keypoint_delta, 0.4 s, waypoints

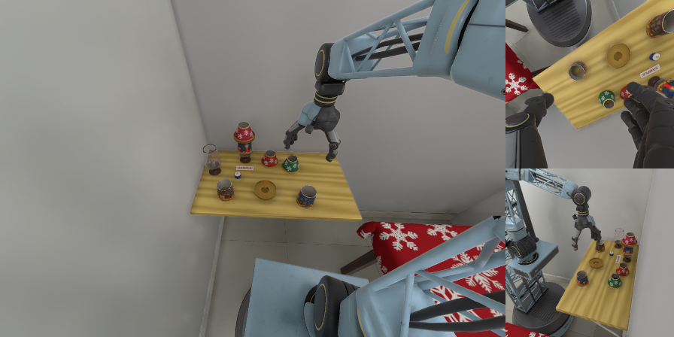R 210 409 474, 2 100 2, -80 0 59, 127, tips 0 -77 176, 30 73 178, 0 73 178, -30 73 178. Base. Head 10 48. Camera 725, 0 74 67, 100 0 0

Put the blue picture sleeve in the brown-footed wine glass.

R513579486445500480579499524t500511499i500483500m500483500r500483500 B500500500
